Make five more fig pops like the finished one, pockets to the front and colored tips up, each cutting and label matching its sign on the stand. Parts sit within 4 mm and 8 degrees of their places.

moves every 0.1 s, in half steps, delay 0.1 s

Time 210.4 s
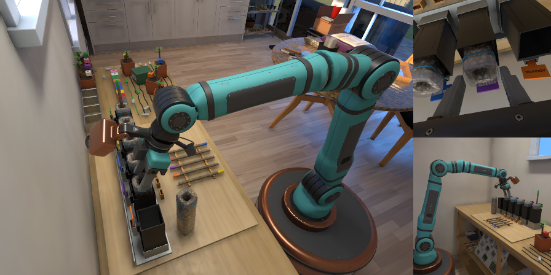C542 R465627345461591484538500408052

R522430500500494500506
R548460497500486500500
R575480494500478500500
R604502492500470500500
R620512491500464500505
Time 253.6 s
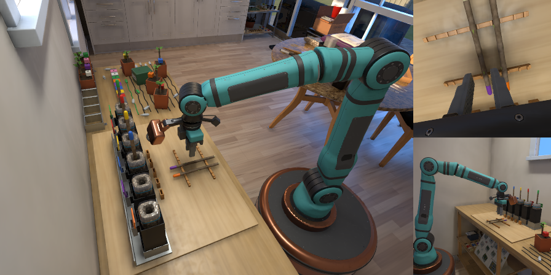C542 R497660402500600500540500408026

hold
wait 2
R503520501
R503542501
R503568501
R500574500
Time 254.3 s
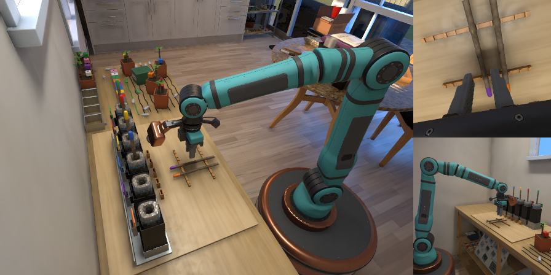C542 R497665402500600500541500409026

R502568499
R502554499
R503532501
hold
hold
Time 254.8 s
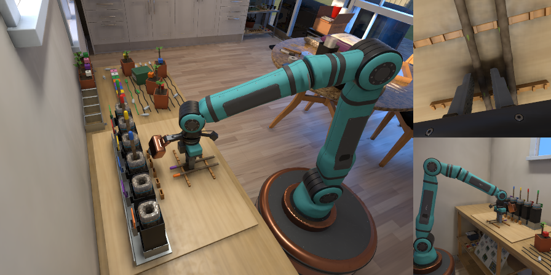C542 R497678402500600500541500409026

hold
R502498499500500500483
hold
hold
hold
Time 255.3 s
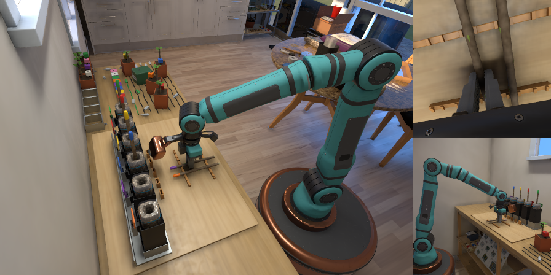C542 R497678402500600500541500409010

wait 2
R501472502
R501442502
R501402502
R502376499
R500360500
R502356499500498500500
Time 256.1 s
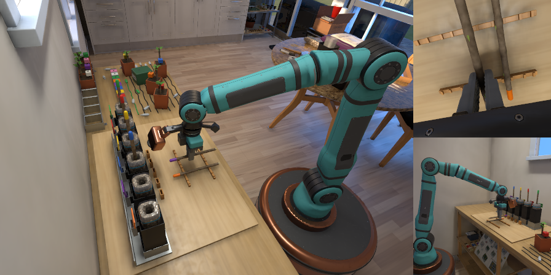C542 R497661402500600500541500409010

R498370494496496501500
R495388484486492504500
R483400463467482515500
R475402443448470527500
R465402420432462542500
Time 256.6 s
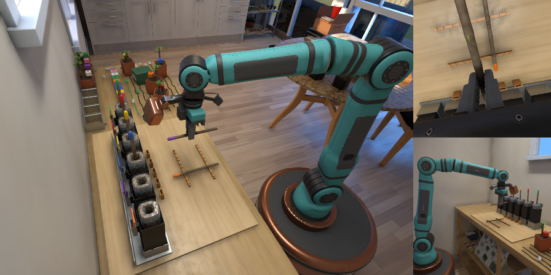C542 R495635398496599488547491412010

R457402404423460555500
R450404397422466570500
R447404393424474581500
R449410400433490584500
R448416405444502582500
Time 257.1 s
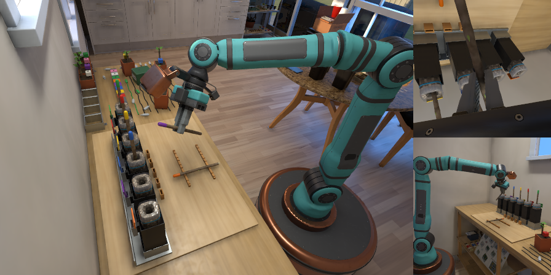C542 R485614377466567434577479439010

R451424413454516575500
R452434422463526567500
R455442427470532557500
R459452434477536546500
R462460439482538535500
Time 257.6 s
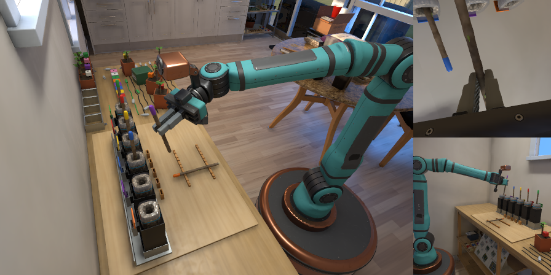C542 R474598358433518428573500432010

R467472445488538525500
R469480449492536517500
R473490451495532510500
R477504458496526505500
R484516468498520501500
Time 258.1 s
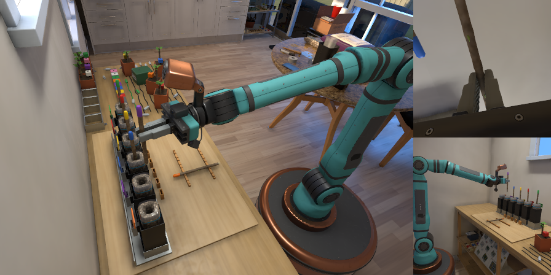C542 R467593346415500448552505415010

R491516482500512500500
hold
hold
hold
hold
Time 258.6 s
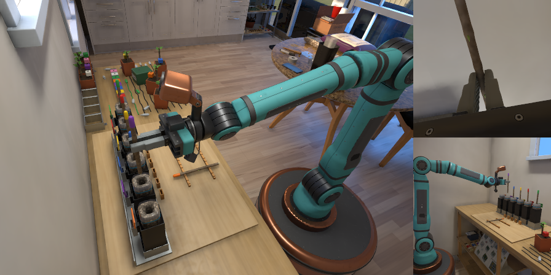C542 R465596343411500454546505411010

hold
hold
R502496503
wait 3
R503514501
R503532501
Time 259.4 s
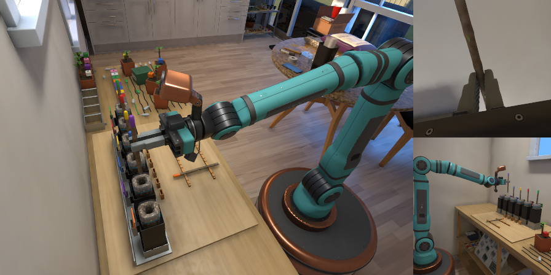C542 R465596343411500454546505411010

R503548501
R501550502
R501558502
R501572502
R501584502
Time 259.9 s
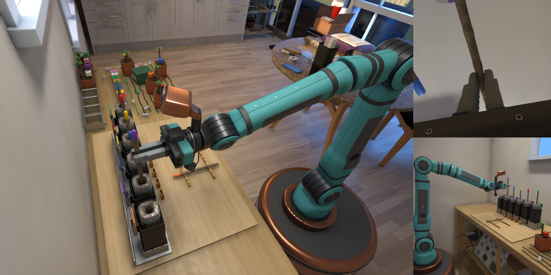C542 R465609343411500454546505411010

R501588502
R501572502
R502552503
R503528501
hold
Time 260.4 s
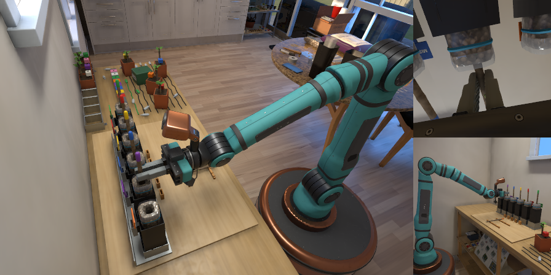C542 R465623343411500454546505411010

hold
hold
R502496503500500500516
hold
hold
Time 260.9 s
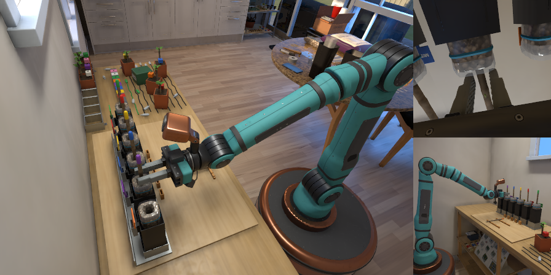C542 R465624343411500454546505411026

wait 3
R521498510
R538496518
R547488524
R539476520
R522448512
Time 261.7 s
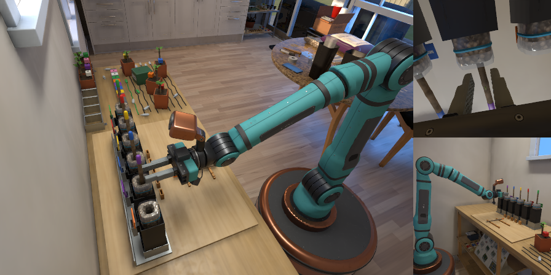C542 R470623346411500454546505411026

R510422505
R506392501
R503382501
R504394502
R508422505
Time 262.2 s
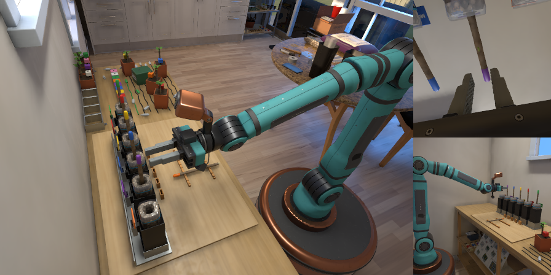C542 R472604347411500454546505412026

R520466516
R538500530500500500500
R553540552501500494500
R558568567505500490500
R552590576510502479500
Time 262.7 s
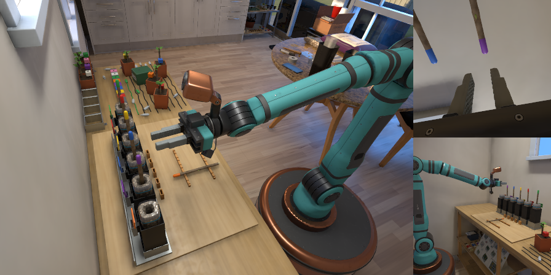C542 R479602353411502454546504412026

R545600573514502470500
R534590564514502467500
R527576552514502467500
R521560539514502470500
R517550534513502472500
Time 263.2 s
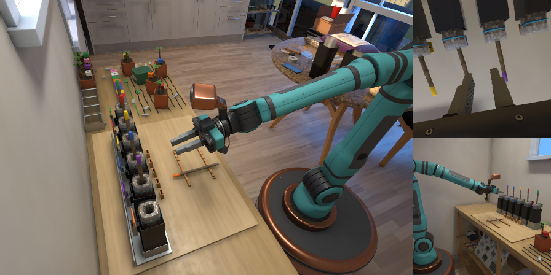C542 R487621367414525456546503412026

R517544530513502472500
R516542528513502472500
R515542526514502470500
R514544529514502470500
R515548531517502463500
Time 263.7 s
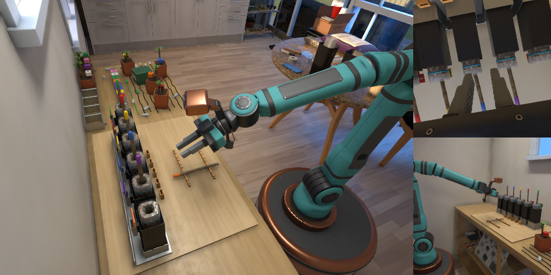C542 R490632374421547460546502411026

R520554535519502456500
R523562540524504449500
R527576549531504434500
R533586558538506418500
R536584563541506409500
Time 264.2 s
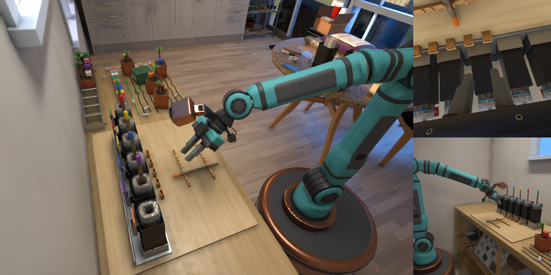C542 R494646382445579473545500411026

R536576560540506412500
R531556547533504426500
R523538532526504445500
R515518516514502467500
R509506506
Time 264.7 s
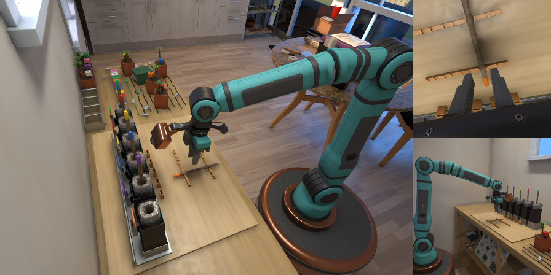C542 R500660393496600498541500409026

hold
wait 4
R502498499
R502500499
hold
hold
